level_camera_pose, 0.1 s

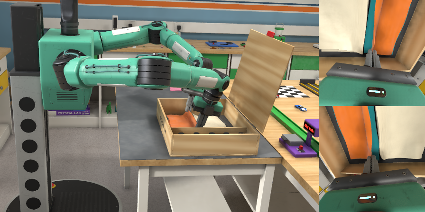R 185 578 1429, -26 96 6, 96 25 11, 2. L 159 580 1648, -24 96 -12, -96 -25 -12, 2. Base. Camera 628, 2 33 94, 100 -5 0
R546645607474596506596525511002 L540645662476596488404475488002 B500500500

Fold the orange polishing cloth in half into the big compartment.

R547646607474596506596525511000 L541646662476596488404475488000
